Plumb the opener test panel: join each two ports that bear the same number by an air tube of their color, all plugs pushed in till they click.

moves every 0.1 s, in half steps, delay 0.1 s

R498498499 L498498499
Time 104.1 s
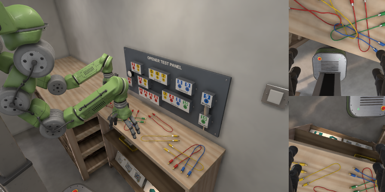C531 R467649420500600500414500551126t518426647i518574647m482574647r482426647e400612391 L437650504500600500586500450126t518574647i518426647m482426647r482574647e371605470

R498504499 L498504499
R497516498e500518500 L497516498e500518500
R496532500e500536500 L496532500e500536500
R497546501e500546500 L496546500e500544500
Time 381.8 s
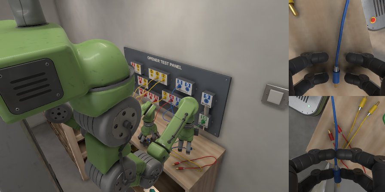C531 R541667401500600499532501595000t519491630i518505629m482511631r482488632e493629346 L498701444500600500405500468024t519520631i518480631m482480631r482520631e428633411

L498504499
hold
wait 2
L501498498500502500500t500495500i500504500m500504500r500496500
L501498498500504500500t500494500i500505500m500505500r500495500
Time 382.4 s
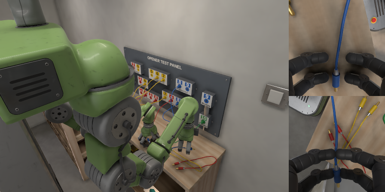C531 R541667401500600499532501595000t519491630i518505629m482511631r482488632e493629346 L498702444500600500405500468024t519520631i518480630m482480631r482520631e428633411

Li500505500m500505500r500495500
Lt500497500i500505500m500505500r500495500
Lt500498500i500505500m500505500r500495500
Lt500498500i500505500m500505500r500495500
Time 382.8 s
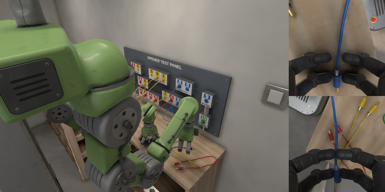C531 R541667401500600499532501595000t519491630i518505629m482511631r482488632e493629346 L498702444500600500405500469013t519514631i518485630m482485631r482515631e429633411

Lt500497500i500505500m500505500r500498500
Lt500496500i500505500m500500499r500500499
L498500499t500496500i500505500m500499499r500500499
Lt500496500i500505500m500499499
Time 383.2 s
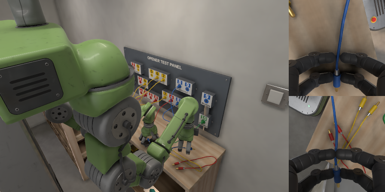C531 R541667401500600499532501595000t519491630i518505629m482511631r482488632e493629346 L498702444500600500405500469004t519511631i518491631m482488631r482513631e429633411

Lt500496500i500505500
Lt500495500i500506500
Lt500495499i500506499
Lt500497497i500505496m500504498r500496498
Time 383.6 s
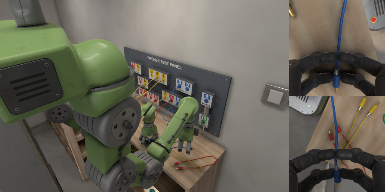C531 R541667401500600499532501595000t519491630i518505629m482511631r482488632e493629346 L498702444500600500405500469000t519509632i518493632m482486631r482514631e429633411

Lt500493494i500511492m500511495r500489495
Lt500489492i500517488m500516491r500484491
Lt500489492
hold
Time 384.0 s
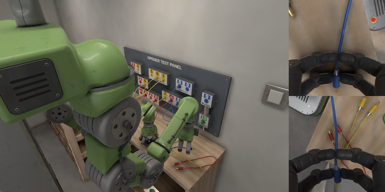C531 R541667401500600499532501595000t519491630i518505629m482511631r482488632e493629346 L498702444500600500405500469000t519508631i518494631m482488630r482511630e429633411

hold
hold
R499488502501492498500 L498484499500504500500
R501476505499482497500 L498466496502514501500
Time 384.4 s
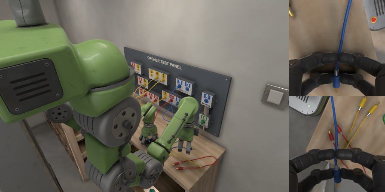C531 R541667401500600499532501595000t519491630i518505629m482511631r482488632e493629346 L498702444500600500405500469000t519508631i518495631m482489630r482511630e429633411

R504460514499472497500 L494440494505538503500
R505444519500462496500 L490416494509564508500
R507430527500456493500 L492396498512582507500
R509424531500454493500 L494388503515592506500
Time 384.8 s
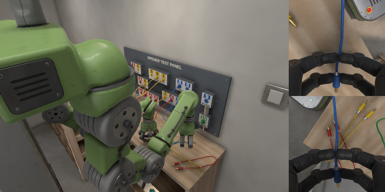C531 R542659404503600500512500599000t519491630i518505629m482511631r482488632e494624349 L497690444498600504400498496000t519508631i518495631m482489630r482511630e427630410

R512420535500452496500 L498382511516596505500
R515422541500450496500 L506384517517590503500
R522432550501452494500 L517386526512570503500
R529442554504454493500 L527390530508544502500
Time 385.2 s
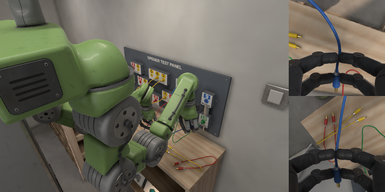C531 R545643412507600501476501597000t519491630i518505629m482511631r482488632e498611355 L497665446503599516420493560000t519507630i518496630m482489630r482511630e426623408

R537456559504458493500 L537392531504522500500
R542472562503462495500 L544396531
R544486559504472498500 L552398533
R545496550504482498500 L558402532
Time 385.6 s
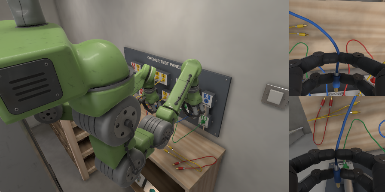C531 R553633425510599505446501584000t519491630i518505629m482511631r482488632e505603366 L505642453506598519435490575000t519507630i518496630m482489630r482511630e436611413

R534500534 L562414525
R520500521501498498500 L561428519
R509500508 L547452511
L530472504
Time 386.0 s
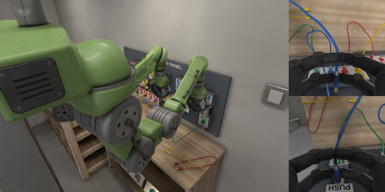C531 R561633434510599507439501580000t519491630i518505629m482511631r482488632e511601373 L519623459506598519434489575000t519507630i518496630m482489630r482511630e451596420

Re490462485 L513488498e513482505
L501494498
R497498498
hold
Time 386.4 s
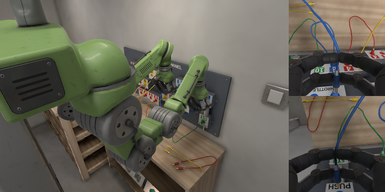C531 R561633434510599507440501580000t519491630i518505629m482511631r482488632e511601373 L523620460506598519434489575000t519507630i518496630m482489630r482511630e455591421

hold
hold
hold
R500498500
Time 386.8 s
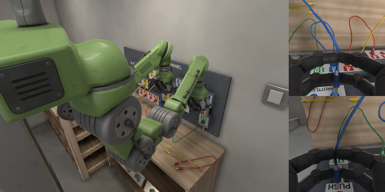C531 R561633434510599507440501580000t519491630i518505629m482511631r482488632e511601373 L523620460506598519434490575000t519507630i518496630m482489630r482511630e455591421

R508496507
R517494515
R520496517
R517498515
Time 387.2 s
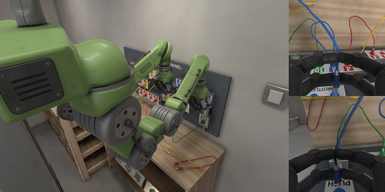C531 R563633436510599507440501580000t519491630i518505629m482511631r482488632e513600375 L523620460506598519434490575000t519507630i518496630m482489630r482511630e455591421

R513498510
R508496507
R504496505
R502496504
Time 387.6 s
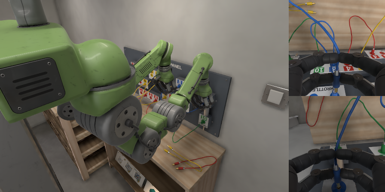C531 R567633439510599507440501580000t519491630i518505629m482511631r482488632e516598378 L523620460506598519434490575000t519507630i518496630m482489630r482511630e455591421

R503492502
R503488502
R505484503
R507482504 L500500500
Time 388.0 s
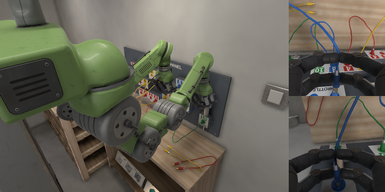C531 R567632439510599507440500580000t519491630i518505629m482511631r482488632e517597378 L523620460506598519434490575000t519507630i518496630m482489630r482511630e455591421

R507486504
hold
R505498503
R505502503
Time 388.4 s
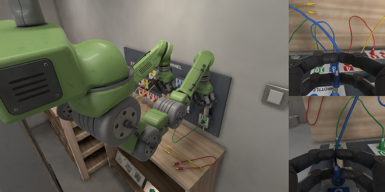C531 R568630440510599507440500580000t519491630i518505629m482511632r482489632e517595379 L523620460506598519434490575000t519507630i518496630m482489630r482511630e455591421

Rt500509495
hold
hold
Ri500487492m500480488
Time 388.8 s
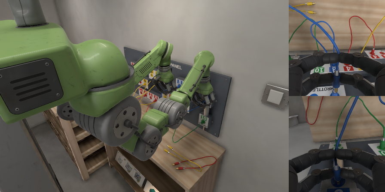C531 R568631440510599507440500580000t519492630i518506629m482511632r482489632e517596379 L523620460506598519434490575000t519507630i518496630m482489630r482511630e455591421

hold
R498498499
R493498496t500509494
R487498490i500487491
R480498483
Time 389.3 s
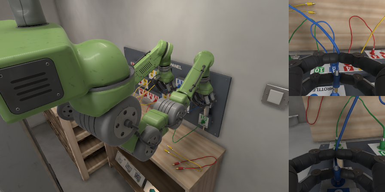C531 R568631440510599507440501580000t519492630i518506630m482511632r482489632e517596379 L523620460506598519434490575000t519507630i518496630m482489630r482511630e455591421

R474496478
R472496477
R475498479
R483498485
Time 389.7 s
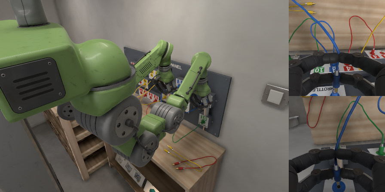C531 R564631436510599507440500580000t519492630i518506630m482511632r482489632e514599375 L523620460506598519434490575000t519507630i518496630m482489630r482511630e455591421

R491500492
hold
hold
hold
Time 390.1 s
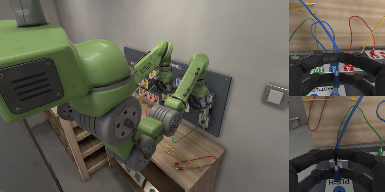C531 R562631434510599507440500580000t519492630i518506630m482511632r482489632e512600374 L523620460506598519434490575000t519507630i518496630m482489630r482511630e455591421

hold
hold
hold
R497498498
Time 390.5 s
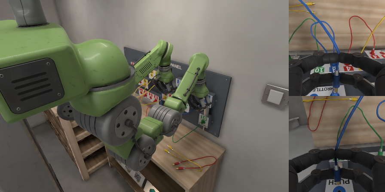C531 R562631434510599507440501580000t519492630i518506630m482511632r482489632e512600374 L523620460506598519434490575000t519507630i518496630m482489630r482511630e455591421

hold
hold
hold
R506506501508498491500
R510512506513496482500
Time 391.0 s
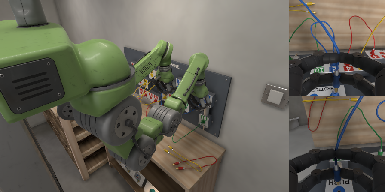C531 R561631434510599507440501580000t519492630i518506630m482511632r482489632e512600374 L523620460506598519434490575000t519507630i518496630m482489630r482511630e455591421

R511508509510498487500
R511500509
R513496513
R513500513
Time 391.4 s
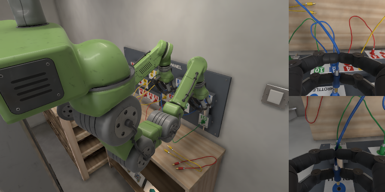C531 R564632436518597513438500579000t519492630i518506630m482511632r482489632e511605373 L523620460506598519434490575000t519507630i518496630m482489630r482511630e455591421

R513498510
R509498508
R506496506
R503496502501500498500
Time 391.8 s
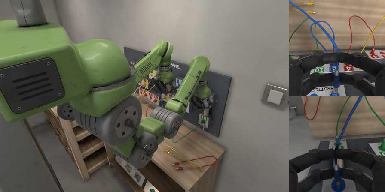C531 R568633439518598513439500579000t519492630i518506630m482511632r482489632e513603375 L523620460506598519434490575000t519507630i518496630m482489630r482511630e455591421

R503494502
R505490503
R506488506
R508486507
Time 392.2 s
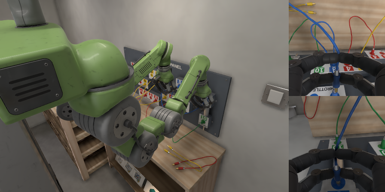C531 R568632439518597513439501579000t519492630i518506630m482511632r482489632e514603376 L523620460506598519434490575000t519507630i518496630m482489630r482511630e455591421

R507488504
R503492502
R503496502
R503498502
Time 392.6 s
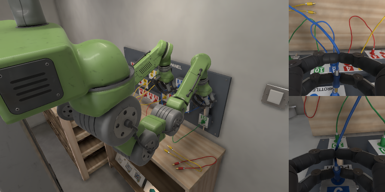C531 R569631440518598513439501579000t519492630i518506630m482511632r482489632e514601376 L523620460506598519434490575000t519507630i518496630m482489630r482511630e455591421

hold
hold
hold
R502500501502498497500t500515489i500479483m500472478r500528479
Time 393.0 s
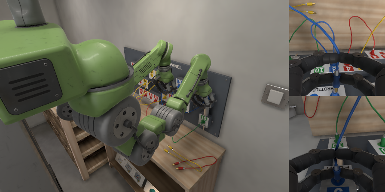C531 R569631440518597513439500579000t519492630i518506630m482511632r482489632e514602376 L523620460506598519434490575000t519507630i518496630m482489630r482511630e455591421

R501504498505498496500t500521482i500470471m500464465r500536466
Rt500522481i500469470m500463464r500537465
R502498501501500498500
R505494503
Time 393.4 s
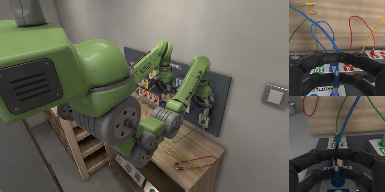C531 R569632440519597516438500578000t519493629i518505629m482511632r482489631e514604375 L523620460506598519434490575000t519507630i518496630m482489630r482511630e455591421

R511492509
R514492511
R516490512
R518490513
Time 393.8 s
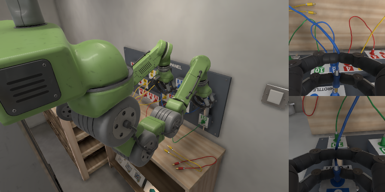C531 R569632441519597515438500578000t519493629i518505629m482510632r482489631e514603376 L523619459506598519434490575000t519507630i518496630m482489630r482511630e455591421

R518490513
hold
hold
hold
hold
